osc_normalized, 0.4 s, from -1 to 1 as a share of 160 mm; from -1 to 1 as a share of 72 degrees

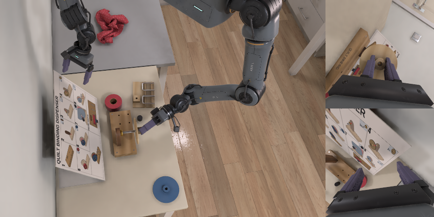R 428 -260 232, 42 -2 -91, 19 -98 11, 94. L 391 87 109, 96 -23 -19, 25 29 92, 29. Base. Camera 836 432 1299, -43 -25 -87, -63 77 9

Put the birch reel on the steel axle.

[0.000, 0.000, 0.000, 0.000, 0.000, 0.000, -1.00, 0.132, -0.105, -0.001, 0.000, 0.000, 0.000, 1.00, 0.000, 0.000, 0.000]
